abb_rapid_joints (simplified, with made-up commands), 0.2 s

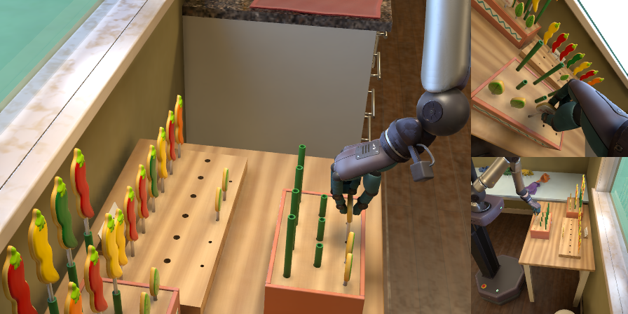R joints -27 48 31 124 68 -50 -44, 361 276 167, 3 -11 -99, 98 19 0, 0, tips 15 37 125, 16 56 126, 6 44 68, -10 41 61, -22 40 55. Torso joints 820. Base. Camera 250 1181 863, 28 -78 -56, -94 -34 2
MoveAbsJ [-26.7,48.0,31.1,123.6,67.9,-50.4,-43.6], v10, fine, tool0;
g_MoveTo 0.0;
Set_thumb [15.4,36.7,124.6];
Set_index [16.3,56.5,125.9];
Set_middle [6.1,43.8,68.2];
Set_ring [-9.9,40.6,60.7];
Set_little [-21.7,40.2,54.9];
Set_torso [820.4];
Set_base [0.0,0.0,0.0];

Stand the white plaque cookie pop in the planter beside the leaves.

MoveAbsJ [-26.8,49.1,30.7,123.4,66.8,-50.6,-42.7], v30, fine, tool0;
Set_thumb [16.2,41.9,123.3];
Set_index [16.2,52.0,124.1];
Set_middle [6.1,43.7,68.7];
Set_ring [-10.0,40.8,60.5];
Set_little [-21.4,40.2,54.9];
Set_base [0.1,0.2,0.0];
